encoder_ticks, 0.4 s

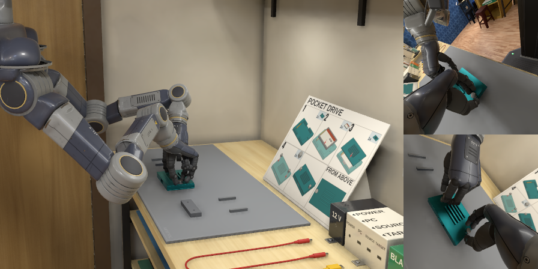R joints 28 52 -79 97 32 -72 35, 501 -11 39, 0 0 -100, 89 45 0, 21, tips 12 28 124, 24 63 125, 6 64 125, -10 40 59, -21 39 54. L joints 24 54 -50 64 77 -101 -84, 501 110 39, -1 0 -100, 38 93 0, 19, tips 19 -30 124, 24 -65 125, 6 -63 124, -10 -41 58, -22 -40 53. Torso joints 587. Base. Camera 110 -1536 575, 28 93 -25, 96 -29 0
2367,2641,1145,3153,2409,1230,2449,21,12,28,124,24,63,125,6,64,125,-10,40,59,-21,39,54,2326,2662,1478,2776,2924,901,1093,19,19,-30,124,24,-65,125,6,-63,124,-10,-41,58,-22,-40,53,587,0,0,2048

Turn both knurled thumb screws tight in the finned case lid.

2385,2653,1140,3141,2474,1270,2352,23,14,27,124,24,66,125,7,65,125,-10,40,65,-21,39,59,2352,2632,1486,2825,2900,932,1163,24,15,-28,124,23,-69,125,6,-66,125,-10,-40,63,-21,-40,56,587,0,0,2048
